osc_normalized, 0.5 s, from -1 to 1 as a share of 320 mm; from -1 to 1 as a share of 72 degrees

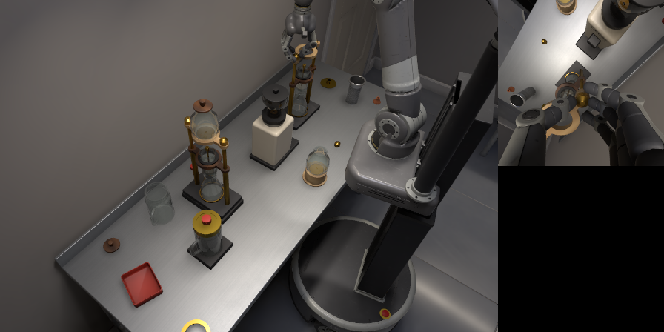R 492 -287 1154, 0 0 -100, 91 41 0, 19, tips 0 -20 175, 30 13 175, 0 22 178, -30 14 176. Base. Camera 122 1011 2064, 26 -59 -77, -91 -41 1

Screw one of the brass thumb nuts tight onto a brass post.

[0.000, 0.005, 0.000, 0.004, 0.005, -0.754, 0.94, 0.000, -0.010, 0.004, 0.000, -0.001, 0.003, 0.000, 0.003, 0.003, 0.000, 0.002, 0.004, 0.000, 0.000, 0.000]
